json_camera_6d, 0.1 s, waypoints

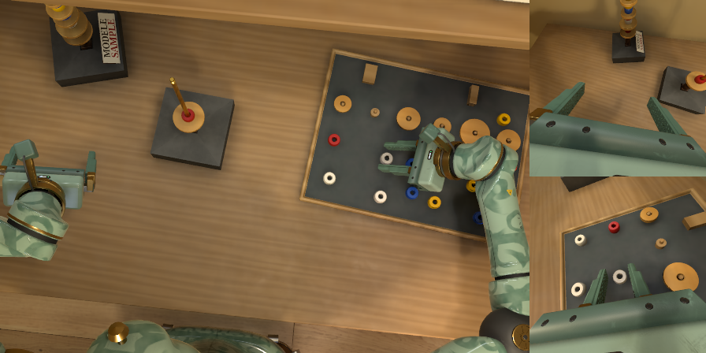R 245 -38 1148, -67 -7 74, 29 -94 18, 36. L -350 -32 960, -17 -51 84, 97 6 24, 110. Base. Camera 1154, 0 -19 -98
{"right": {"position": [0.245, -0.038, 1.148], "rotation": [-0.678, -0.341, -0.652, 0.295, -0.938, 0.184], "gripper": 0.036}, "left": {"position": [-0.350, -0.032, 0.960], "rotation": [0.170, -0.860, -0.481, 0.970, 0.059, 0.236], "gripper": 0.110}, "base": [0.000, 0.000, 0.000]}

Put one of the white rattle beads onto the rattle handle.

{"right": {"position": [0.245, -0.037, 1.157], "rotation": [-0.677, -0.343, -0.650, 0.298, -0.937, 0.185], "gripper": 0.036}, "left": {"position": [-0.350, -0.032, 0.960], "rotation": [0.166, -0.864, -0.475, 0.970, 0.058, 0.235], "gripper": 0.110}, "base": [0.000, 0.000, 0.000]}
